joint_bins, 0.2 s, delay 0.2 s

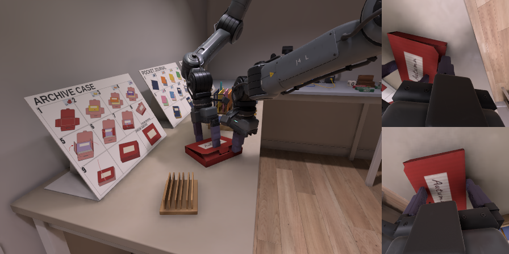R joints 19 20 -64 76 -53 -45 80, 285 -48 42, -9 16 -98, 50 -85 -19, 94. L joints 0 20 -67 88 -11 -60 -70, 191 2 36, 8 -14 -99, -50 85 -16, 0. Torso joints 743. Base. Camera 351 627 365, -1 -93 -37, -100 3 -4

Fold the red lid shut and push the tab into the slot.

128 126 127 127 128 126 129 253 128 128 128 128 128 128 128 4 128 128 128 128
